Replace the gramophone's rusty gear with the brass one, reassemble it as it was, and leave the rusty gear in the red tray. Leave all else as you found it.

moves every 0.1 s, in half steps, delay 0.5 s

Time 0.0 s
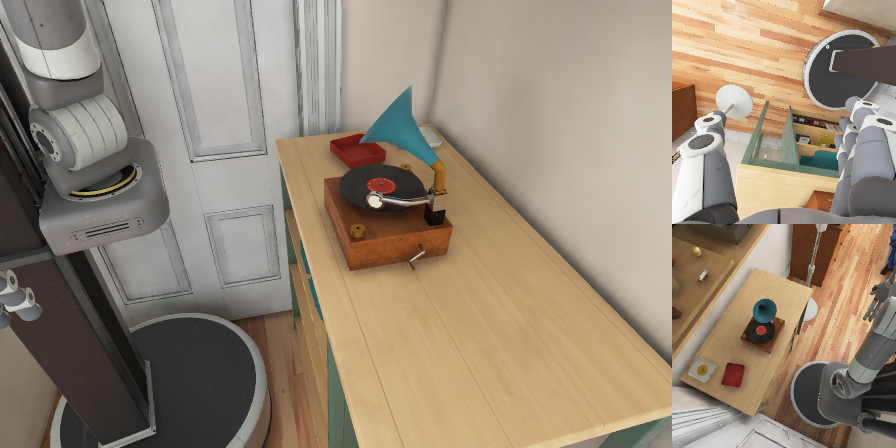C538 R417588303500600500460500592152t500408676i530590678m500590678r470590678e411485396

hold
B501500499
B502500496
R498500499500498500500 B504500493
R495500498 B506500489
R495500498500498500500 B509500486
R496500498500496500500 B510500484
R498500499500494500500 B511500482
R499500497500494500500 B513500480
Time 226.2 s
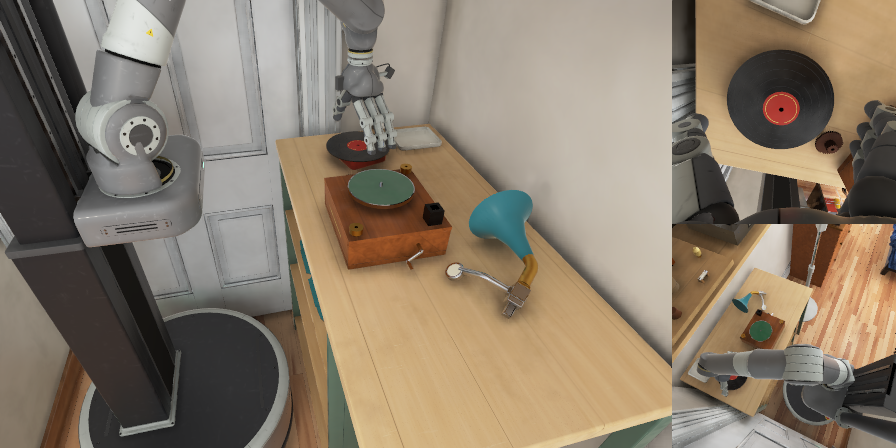C538 R516619500501600497550497413152t500390664i530608667m500608666r470608666e444496459

hold
hold
hold
R502522496
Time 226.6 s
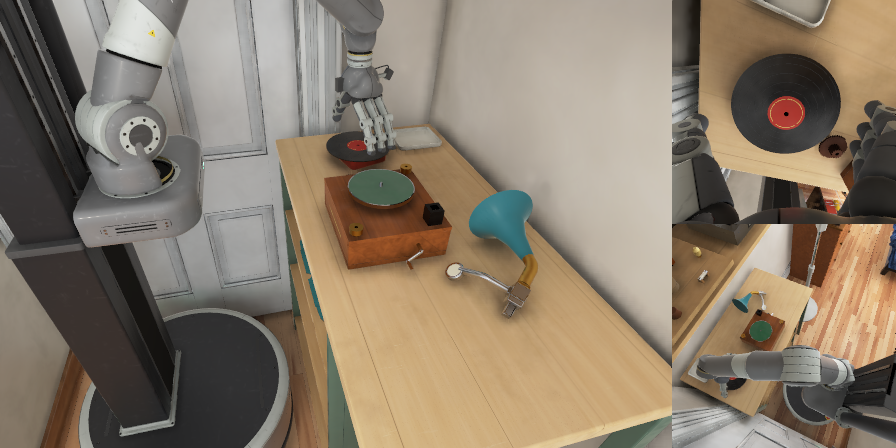C538 R516619501501600498550498413152t500390664i530608667m500608666r470608666e444496459

R502544496
R501546498
R501530498
R498514499
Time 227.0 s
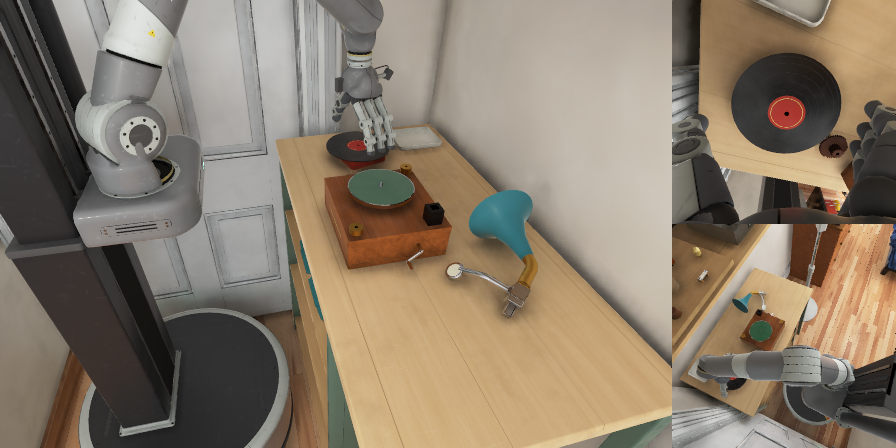C538 R516619501501600498550498413152t500390664i530608667m500608666r470608666e444496459

R500504500
hold
hold
Rt500504503i500496503m500497503r500496503
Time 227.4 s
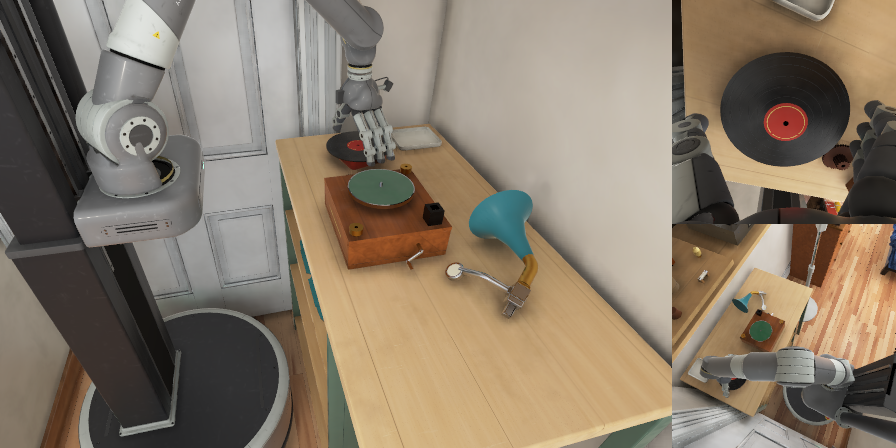C538 R517628500501600498550498413152t500390664i530608667m500608666r470608666e447499461

R500500500498498499500t500505504i500495504m500496504r500495504
Ri500495504m500496504
R500500500500500500500t500505504i500495504m500494505r500495504
Rt500506504i500494504m500493505r500495504
Rt500506504i500494504m500492505r500494504
Rt500507504i500494504m500491505r500493504
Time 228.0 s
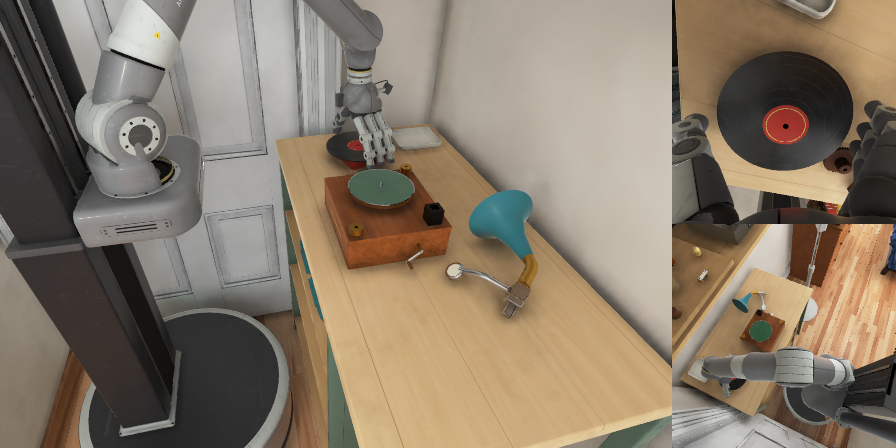C538 R517628500501600498550498413152t500391665i530607668m500607667r470607668e448499462

Rt500506503i500494503m500495502r500493504
Rt500505503i500494503m500498500r500494503
Rt500499500i500494503m500499500r500495503
Rr500495502
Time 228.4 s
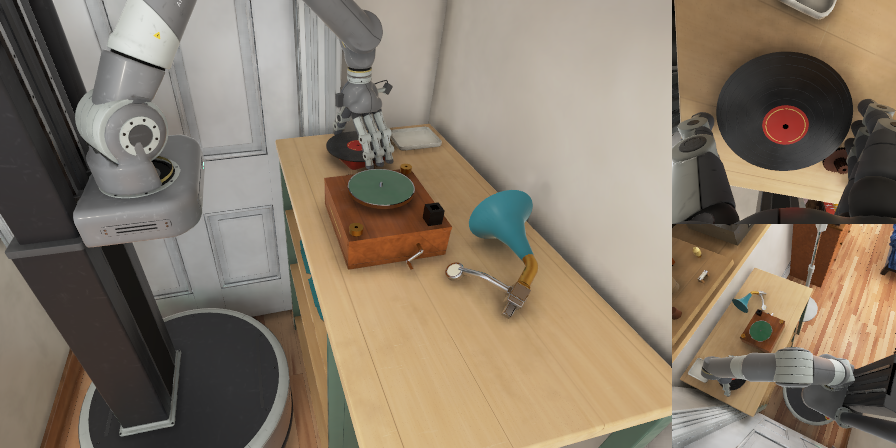C538 R517628500501600498550497414152t500398670i530599673m500600673r470600673e448500462

Rt500499499i500496501m500501500r500495501
Ri500501500r500497501
Rt500508504i500499500m500498501r500500501
Rt500512506i500498501m500495502r500499501
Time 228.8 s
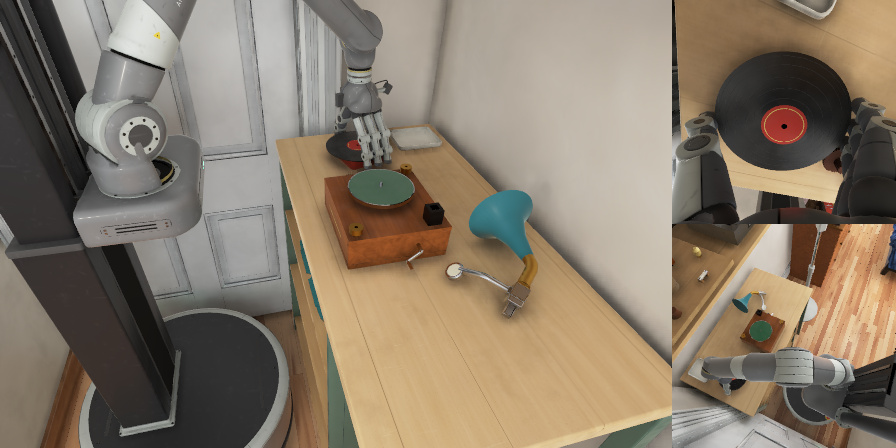C538 R517628500501600498550497414152t500401672i530594676m500597674r470594676e448499462

Rt500514507i500494502m500494502r500495502
Rr500493502
Rt500511505m500494503r500493503
hold
